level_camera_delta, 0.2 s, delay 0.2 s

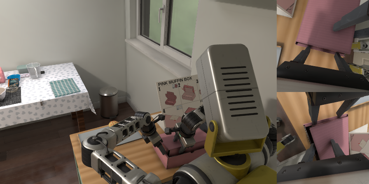R 195 726 795, -12 93 34, -32 -36 87, 52. L 106 746 810, 41 90 16, 38 -1 -93, 80. Base. Camera 1711, 0 48 88, 100 0 0

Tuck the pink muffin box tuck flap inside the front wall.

R497501507502500501499 L500516499500500503501 B500500500
